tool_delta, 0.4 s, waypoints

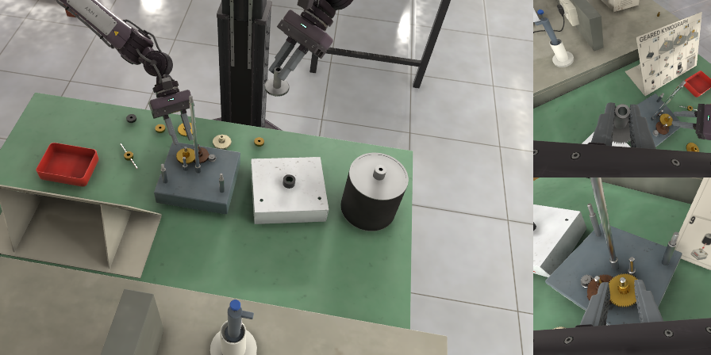R -185 1141 981, 32 64 -70, -91 0 -42, 30. L 58 816 900, -55 64 -53, -69 0 72, 17. Base. Camera 2025, 3 80 60, 100 -4 0

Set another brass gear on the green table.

R497502530500500500500 L500500500500500500483 B500500500
